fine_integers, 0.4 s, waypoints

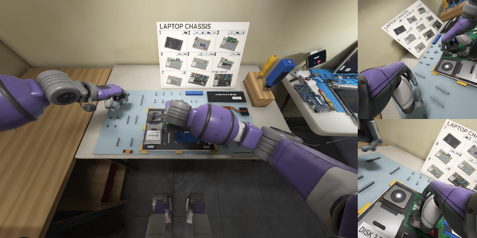R 454 54 15, -3 19 -98, 100 1 -3, 6, tips 18 31 107, 18 61 108, 6 45 63, -10 43 56. L 474 250 84, 0 0 -100, -87 50 0, 5, tips 18 -32 106, 18 -62 108, 7 -43 74, -10 -40 66. Base. Head 0 60. Camera 161 0 511, 50 0 -87, 0 -100 0
45369,5366,1519,-21024,-21143,-1659,643,1784,3144,10667,1795,6107,10777,645,4468,6271,-997,4293,5584,47356,24983,8392,-15703,27178,-17,520,1767,-3230,10623,1833,-6178,10774,655,-4324,7413,-971,-4014,6575,0,0,0,-7,10475

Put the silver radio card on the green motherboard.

45369,5366,1319,-21019,-21145,-1664,837,1786,2947,10664,1795,6209,10776,646,4476,6273,-993,4213,5632,47355,24981,8390,-15703,27179,-16,504,1769,-3213,10627,1833,-6175,10768,655,-4329,7428,-968,-3942,6518,-10,3,1,-21,10467
